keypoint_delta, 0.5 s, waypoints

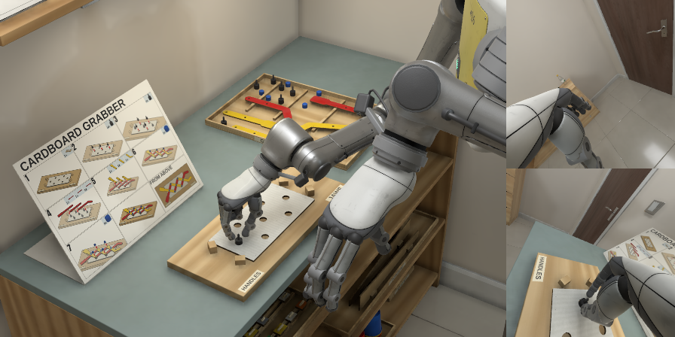R -72 1108 1325, -9 100 -4, -92 -10 -37, 7, tips 16 34 134, 17 65 135, 7 48 69, -11 45 63. L 94 679 741, 0 100 1, 72 -1 70, 104, tips 9 10 133, 25 -112 135, 6 -113 135, -11 -113 131. Base. Camera 1159, -2 58 82, 100 4 0

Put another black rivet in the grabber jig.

R495451544509501502493500500t500495500i499507500m500499510r500499507 L500500500500500500500500500 B500500500
